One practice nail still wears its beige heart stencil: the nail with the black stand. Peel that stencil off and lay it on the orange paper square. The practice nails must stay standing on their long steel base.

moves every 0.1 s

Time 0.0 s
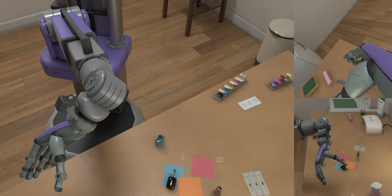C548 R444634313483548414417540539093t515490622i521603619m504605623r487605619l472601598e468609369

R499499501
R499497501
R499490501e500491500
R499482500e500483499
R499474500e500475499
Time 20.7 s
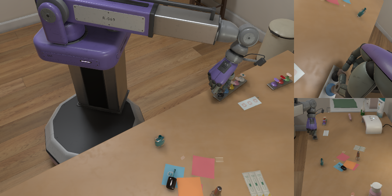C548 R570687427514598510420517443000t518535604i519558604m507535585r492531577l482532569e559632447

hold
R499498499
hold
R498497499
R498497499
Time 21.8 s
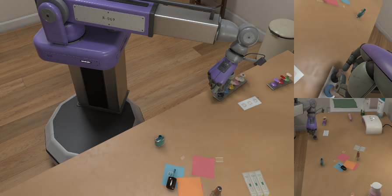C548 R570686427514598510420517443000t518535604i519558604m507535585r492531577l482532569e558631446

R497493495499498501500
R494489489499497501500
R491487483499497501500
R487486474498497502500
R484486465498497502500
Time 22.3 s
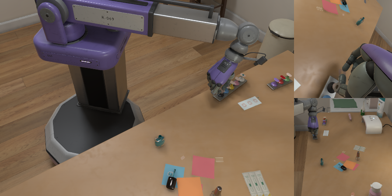C548 R567682420512599509422514439000t518535604i519558604m507535585r492531577l482532569e556627442

R481488456498497502500
R478489450498497501500
R477492447498497501500
R476493447498497502500
R476496447498496502500
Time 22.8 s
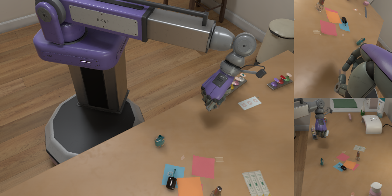C548 R557677397508599507425511435000t518535604i519558604m507535585r492531577l482532569e548624424

R476497446498496502500
R477500447498497501500
R477501447498497501500
R477504448498497501500
R476505447497497502500
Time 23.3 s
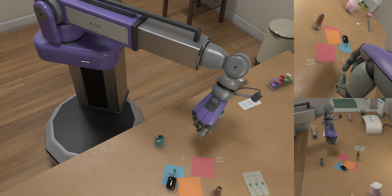C548 R547677371506600506429508430000t518535604i519558604m507535585r492531577l482532569e539625403

R476508447497497502500
R477511448498497502500
R478515449498497501500
R479519452498497501500
R482522460497497501500
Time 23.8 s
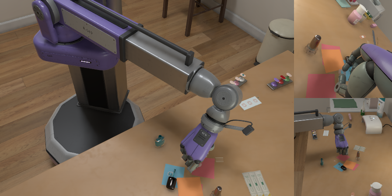C548 R536684345503600503432504427000t518535604i519558604m507535585r492531577l482532569e531631383

R486522469497496502500
R490520479
R494518487498497501500
R496513493
R498509496
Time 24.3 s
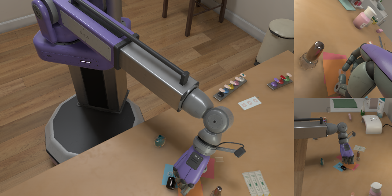C548 R532693335500600500436501423000t518535604i519558604m507535585r492531577l482532569e528640376

R499506498
R499504499
hold
hold
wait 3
R500499502
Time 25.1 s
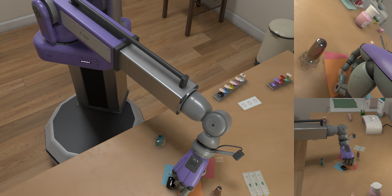C548 R531695334500600500436500423000t518535604i519558604m507535585r492531577l482532569e528642375

hold
hold
hold
R499500500
R499501500
hold
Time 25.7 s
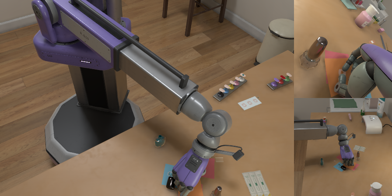C548 R531696335500600500436500423000t518535604i519558604m507535585r492531577l482532569e528642376

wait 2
Ri500500499r500499499
Rt500497501i499503500m500500501
Rt500495501i499507501m500501502r499500501l500501501
Rt500494501i499508502l500501502
Rt500496500
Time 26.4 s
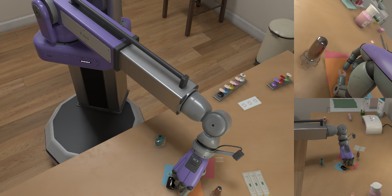C548 R531696335500600500436500423004t518531605i518564604m507536586r491531578l482532570e528642376

hold
hold
hold
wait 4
R499496500t499497500i499503500
R499494499t500493501i499507500
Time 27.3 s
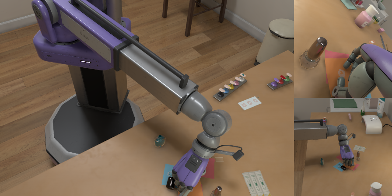C548 R531695335500600500436500423009t517528604i518568605m507536586r491531578l482532570e528642376

R498489499t499490502i499509500
R498483500499500499500t499489503i499511501
R497474503496500495500
R496468505492500490500t499496501
R493465509489500487500
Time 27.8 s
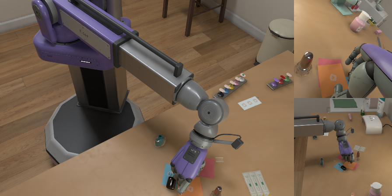C548 R531684335509599493436501423027t516516607i516580606m507536586r491531578l482532570e524634378

R490465512488500486500
R487467516488500486500
R485472518488500486500
R485478518488500486500
R487484516489500487500
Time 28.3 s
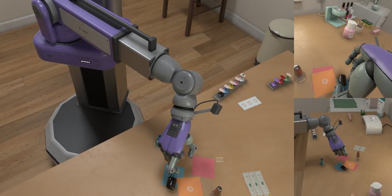C548 R525671342532591474436501423027t516516607i516580606m507536586r491531578l482532570e507626394

R491491510493500492500
hold
R499499501499500499500
R500500500
hold
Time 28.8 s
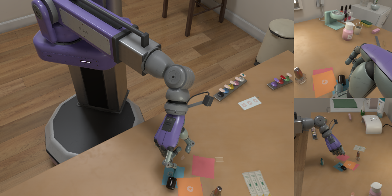C548 R524669344536588470436500423027t516516607i516580606m507536586r491531578l482532570e502626399

hold
hold
hold
hold
hold
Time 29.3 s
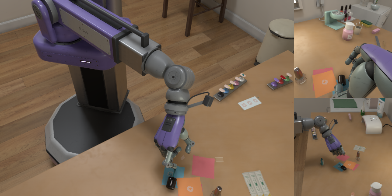C548 R524669344536588470436500423027t516516607i516580606m507536586r491531578l482532570e502626399

hold
hold
hold
hold
hold
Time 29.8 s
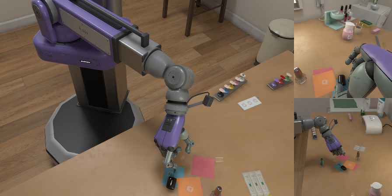C548 R524669344536588470436500423027t516516607i516580606m507536586r491531578l482532570e502626399

done
